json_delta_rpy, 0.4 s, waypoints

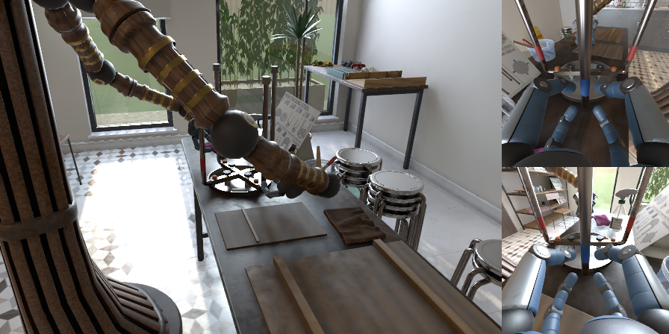R 625 -211 110, 1 97 -26, 71 -19 -68, 55, tips 0 -37 178, 37 0 179, 0 37 179, -37 0 179. L 629 193 113, -1 -94 -34, -71 -23 66, 56, tips 0 37 179, 38 0 178, 0 -38 179, -37 0 179. Base. Camera -158 -1164 685, 54 74 -40, 81 -59 1

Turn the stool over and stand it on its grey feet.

{"right": {"position": {"x": 1.2, "y": 30.1, "z": -8.7}, "rotation": {"roll": -0.1, "pitch": 0.0, "yaw": -0.1}, "thumb": {"thumb_x": 0.0, "thumb_y": 0.3, "thumb_z": 0.0}, "index": {"index_x": -0.5, "index_y": 0.0, "index_z": -0.3}, "middle": {"middle_x": -0.4, "middle_y": 0.5, "middle_z": -0.4}, "ring": {"ring_x": 0.3, "ring_y": 0.0, "ring_z": -0.7}}, "left": {"position": {"x": -0.2, "y": -30.6, "z": -11.1}, "rotation": {"roll": 0.1, "pitch": 0.0, "yaw": 0.0}, "thumb": {"thumb_x": 0.0, "thumb_y": 0.1, "thumb_z": 0.0}, "index": {"index_x": 0.1, "index_y": 0.0, "index_z": -0.1}, "middle": {"middle_x": -0.2, "middle_y": 0.2, "middle_z": -0.1}, "ring": {"ring_x": -0.1, "ring_y": 0.0, "ring_z": 0.0}}, "base": {"forward": -0.1, "left": 0.2, "turn_left": 0.0}}
